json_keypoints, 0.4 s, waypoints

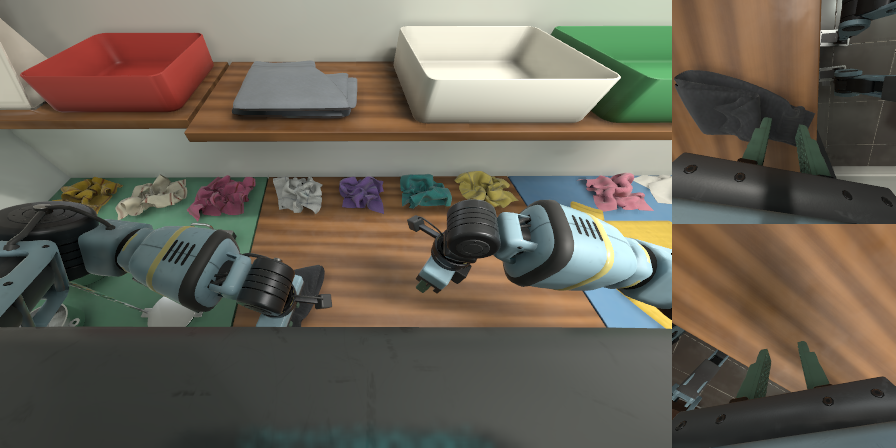R 353 -209 865, 0 1 -100, 77 -64 0, 36. L 291 105 817, 6 -1 -100, -96 28 -6, 32. Base. Head 0 54. Camera 156 0 1362, 58 0 -81, 0 -100 0
{"right": {"points": [353.0, -209.7, 985.0, 331.6, -191.0, 865.1, 374.5, -226.8, 864.9]}, "left": {"points": [284.0, 106.0, 936.7, 266.1, 112.6, 815.3, 316.2, 97.8, 818.4]}, "base": [0.0, 0.0, 0.000], "head": [0.002, 0.949]}

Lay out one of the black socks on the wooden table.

{"right": {"points": [353.3, -210.0, 985.4, 331.6, -191.8, 865.5, 374.9, -227.0, 865.3]}, "left": {"points": [281.8, 106.1, 928.6, 264.1, 112.6, 807.3, 314.2, 97.8, 810.5]}, "base": [0.0, 0.4, 0.000], "head": [0.001, 0.948]}
